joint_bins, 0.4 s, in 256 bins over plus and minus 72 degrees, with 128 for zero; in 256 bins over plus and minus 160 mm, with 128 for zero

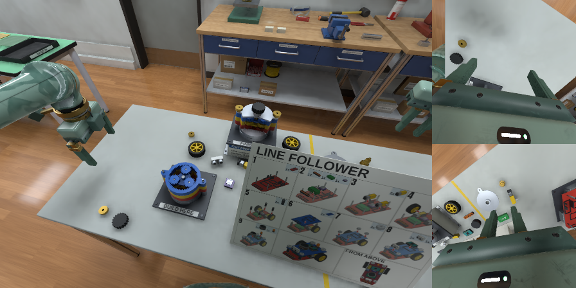R joints 111 66 -111 71 130 -103 66, 498 -529 211, -1 0 -100, -50 -87 1, 30. L joints 73 58 -67 98 115 -114 -19, 490 341 149, 1 0 -100, 100 -6 1, 110. Torso joints 335. Base. Head 0 50. Camera 144 0 567, 64 0 -77, 0 -100 0

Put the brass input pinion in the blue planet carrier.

103 118 124 109 121 161 105 69 128 128 128 128 128 128 128 255 128 128 128 128 128 128
